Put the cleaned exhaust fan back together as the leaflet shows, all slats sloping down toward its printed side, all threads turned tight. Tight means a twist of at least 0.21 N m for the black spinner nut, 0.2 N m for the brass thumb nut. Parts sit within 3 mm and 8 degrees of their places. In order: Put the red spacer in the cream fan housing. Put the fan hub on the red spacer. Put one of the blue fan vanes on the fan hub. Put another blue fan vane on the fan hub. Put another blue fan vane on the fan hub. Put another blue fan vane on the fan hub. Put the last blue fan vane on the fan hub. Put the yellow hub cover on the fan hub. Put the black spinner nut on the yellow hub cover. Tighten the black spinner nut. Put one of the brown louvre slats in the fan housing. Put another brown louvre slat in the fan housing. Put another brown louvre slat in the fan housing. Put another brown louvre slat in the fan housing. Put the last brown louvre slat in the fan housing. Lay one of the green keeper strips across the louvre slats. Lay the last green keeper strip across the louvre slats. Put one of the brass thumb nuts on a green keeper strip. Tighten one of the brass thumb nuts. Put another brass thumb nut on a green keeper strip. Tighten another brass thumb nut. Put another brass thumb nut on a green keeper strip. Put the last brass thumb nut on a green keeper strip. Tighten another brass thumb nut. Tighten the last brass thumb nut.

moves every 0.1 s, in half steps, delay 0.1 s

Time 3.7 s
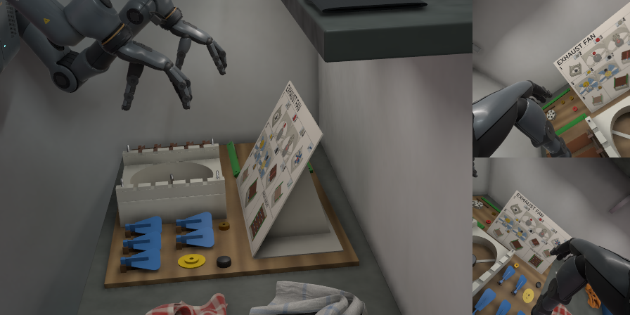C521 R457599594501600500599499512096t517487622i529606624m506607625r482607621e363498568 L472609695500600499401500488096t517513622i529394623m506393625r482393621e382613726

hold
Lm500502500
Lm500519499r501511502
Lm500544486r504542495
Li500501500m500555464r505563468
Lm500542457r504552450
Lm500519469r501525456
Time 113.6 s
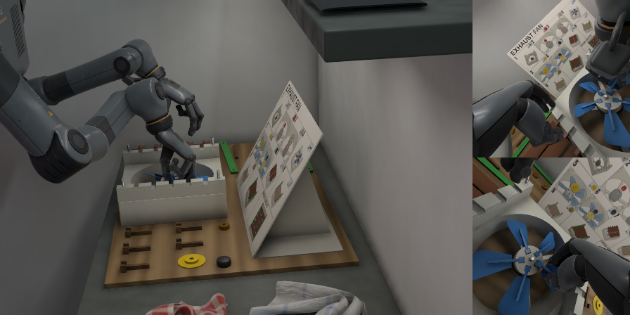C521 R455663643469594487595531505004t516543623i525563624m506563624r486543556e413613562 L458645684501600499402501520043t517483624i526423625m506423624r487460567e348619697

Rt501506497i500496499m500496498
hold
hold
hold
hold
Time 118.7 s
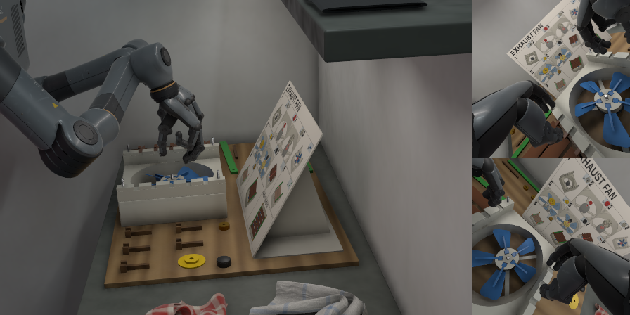C521 R460642634468594488594533509038t517519623i526574625m506574625r487541566e421607553 L458645684501600499402501520043t517483624i526423625m506423624r487460567e348619697

Rt500496501i501505501m500496498
Rt499487502i501515502m500483488
Rt500476500i502523500m500471468
R500500500t500473498i502524498m500476459
Rt501480497i502517497m500488465
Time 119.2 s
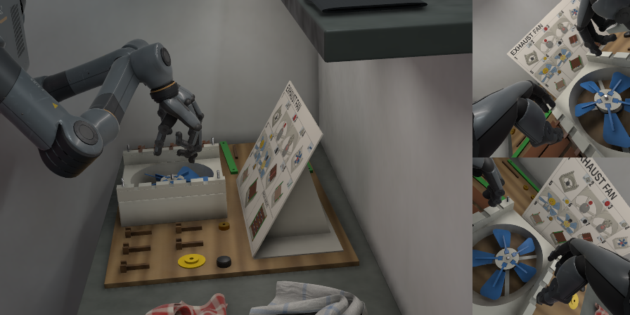C521 R460642634468594488594533509053t516502625i528593627m506550602r487541566e421607553 L458645684500600499402501520043t517483624i526423625m506423624r487460567e348619697

hold
Rm500499493
hold
Rm500500499
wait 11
R504500475502502496500t500507502i500498501 L515494516500504500500
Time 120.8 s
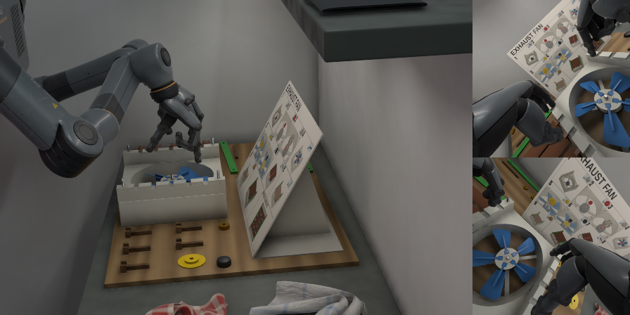C521 R460642634468594488594533509070t517487622i529604624m506544575r487541566e421607553 L458645684500600499402501520043t517483624i526423625m506423624r487460567e348619697

R508502449503502492500t499513502i499493501 L532486535501508499500
R510508434506504489500t500516499i499488501 L547482552501512499500
R512514427506504489500t500513496i499488499 L554484562500516497500
R512520427505504490500t500510491i499490495 L548488556500514497500
R509526430503504489500t500511485i499490488 L535494541500510497500
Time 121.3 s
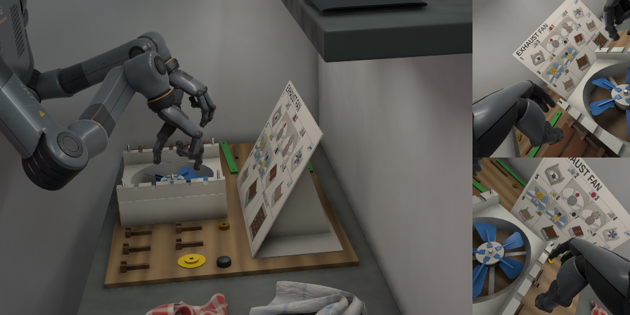C521 R462643621475596492596526508047t517504622i528592625m506544575r487541566e415608540 L467642695502600500404501528043t517483624i526423625m506423624r487460567e358617705

R507532434505502487500t500511488i499489485e461492433 L518498519
R507538434505502487500t500507493i499490489e461488436
R509540435505504490500t500503498i500497495 L499498499
R509540435505504490500t500502500i500497499
R510540437503504489500t500504499i500499499m500500499
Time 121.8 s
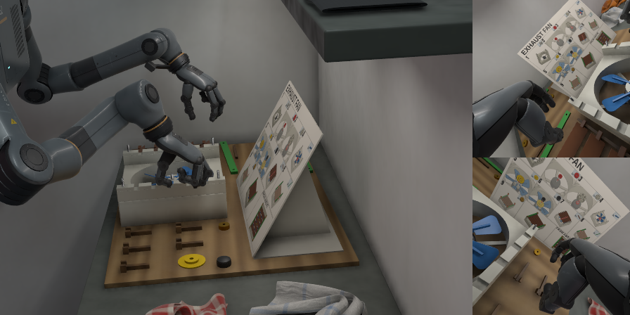C521 R466654600486599497599514505026t517517608i527576609m506544575r487541566e401605519 L472641700503600500406503533043t517483624i526423625m506423624r487460567e362615708

R509540438503504489500t500501500i500498500m500500499
R510540437503502489500t500501499i500498499
R510542437503502489500t500498500i500500501m500500501
R509544438505504490500t500499500i500499500m500500501
R508546444505504490500e469488477
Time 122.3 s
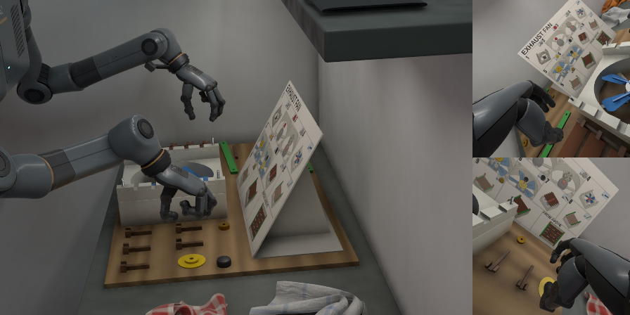C521 R469665583496600501600504503024t517519607i526574609m506544575r487541566e390602510 L472641700503600500406503533043t517483624i526423625m506423624r487460567e362615708

R506548459502502493500
R503548476502500496500
R500530492
hold
Ri500501500
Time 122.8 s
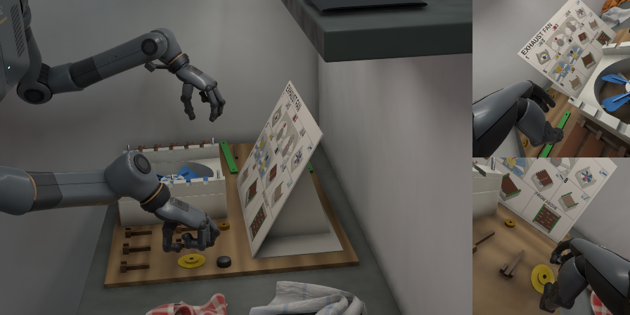C521 R470675576500600503600500502024t517518608i526573609m506544575r487541566e387602509 L472641700503600500406503533043t517483624i526423625m506423624r487460567e362615708

hold
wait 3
R499512499494500500500
R497524497493500501500
R499526499496500501500
R499524501
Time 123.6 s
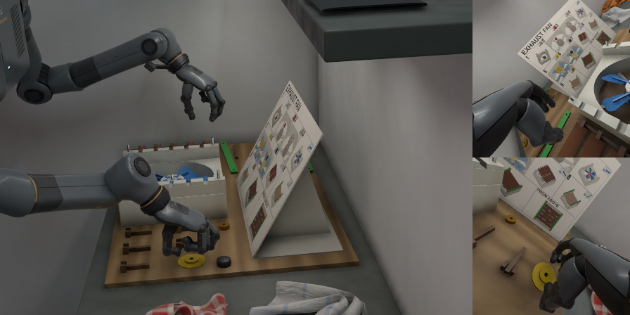C521 R470678575500600500600500502024t517518608i526574609m506544575r487541566e387603510 L472641700503600500406503533043t517483624i526423625m506423624r487460567e362615708

R499514501
hold
R500500500
Rt500505500i499495500
hold
Ri500495500
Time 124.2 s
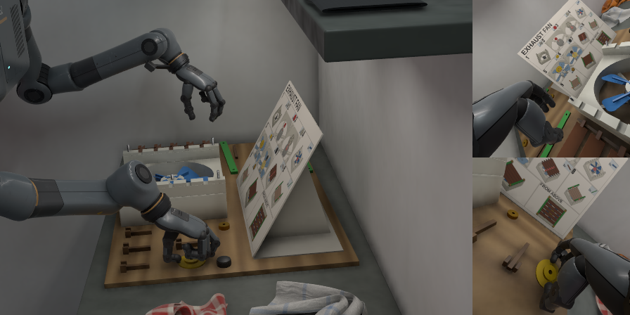C521 R470681575500600500600500502023t517519608i526573609m506544575r487541566e387604512 L472641700503600500406503533043t517483624i526423625m506423624r487460567e362615708

Rt500502500i500495500
Ri500495500
Rt500502500i500495500
Rt500503500i500495500
Rt500501500i500499500
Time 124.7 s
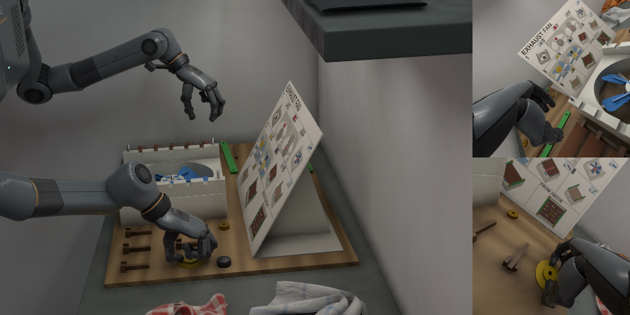C521 R470681575500600500600500502014t517524608i526565609m506544575r487541566e387604512 L472641700503600500406503533043t517483624i526423625m506423624r487460567e362615708

Rt500501499i500498499m500500499
Rt501503499i500497498m500500497r500500498
Rr500500497
Rt500505499i499495498m500500497
Ri499494497m500500497r500500497
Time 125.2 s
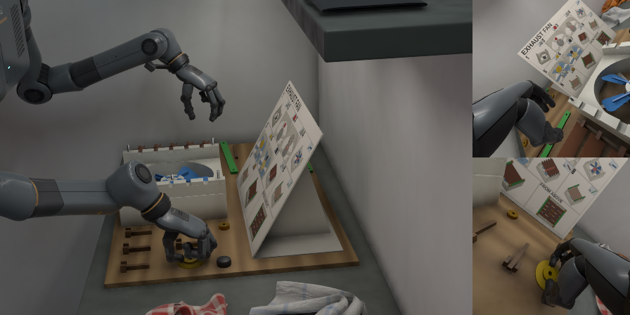C521 R470681575500600500600500502013t517525608i526565609m506544573r487541565e387604511 L472641700503600500406503533043t517483624i526423625m506423624r487460567e362615708

Rt500505498i499493497m500500497r500500497
Rt501506498m500500497
R500500500m500500497r500500497
R500496500
R501492499m500500497r500501497
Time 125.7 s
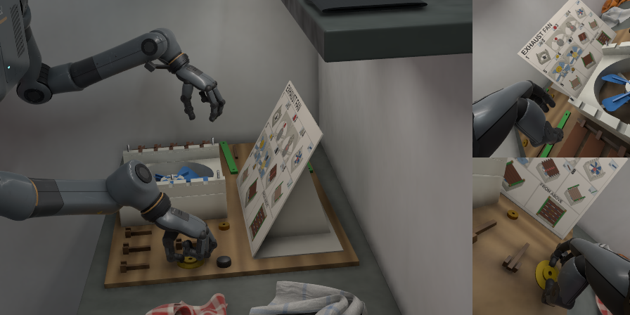C521 R470681575500600500600500502012t517525608i526565609m506544568r487541561e387604511 L472641700503600500406503533043t517483624i526423625m506423624r487460567e362615708

R501488499
R500486500m500500497r500501498
R499482501
R500480500
R501480499
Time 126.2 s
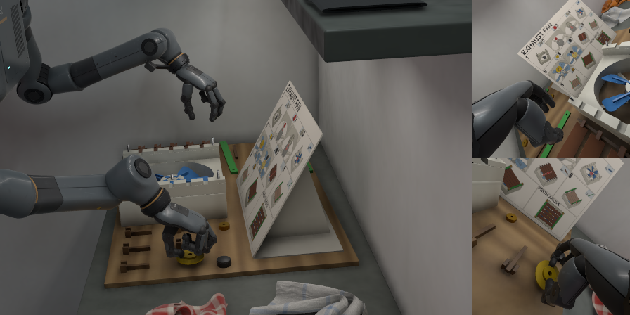C521 R470678575500600500600500502012t517525608i526565609m506544564r487542557e387603510 L472641700503600500406503533043t517483624i526423625m506423624r487460567e362615708

R500484500e506492495
Re504494496
hold
hold
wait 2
R500474500
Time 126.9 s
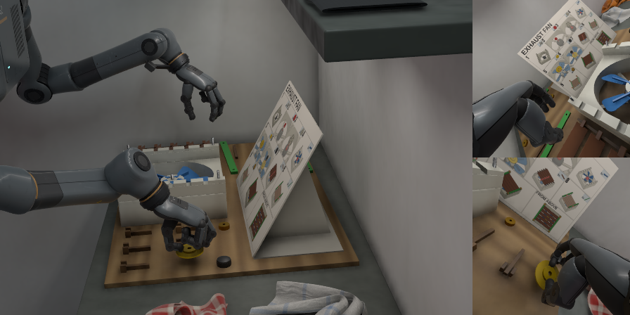C521 R470675575500600499600500502012t517525608i526565609m506544564r487542557e387602509 L472641700503600500406503533043t517483624i526423625m506423624r487460567e362615708

R500446506
R498422518
R494408535e521488497
R489418562e532506517
R484440590e540528544
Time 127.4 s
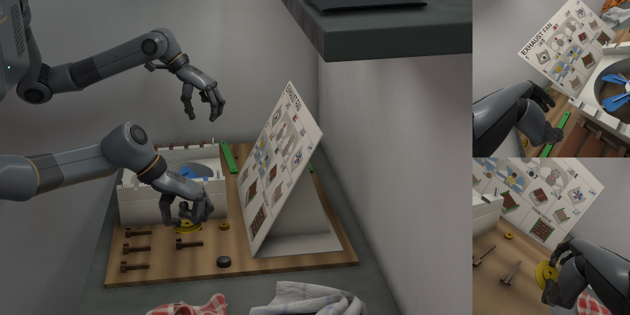C521 R469659579500600500600500502012t517525608i526565609m506544564r487542557e389599507 L472641700503600500406503533043t517483624i526423625m506423624r487460567e362615708

R481466607e544544566
R481484612e544546579
R479494614e541544587
R479496614e538536592 L500500500
R478496615500490500500e537526588
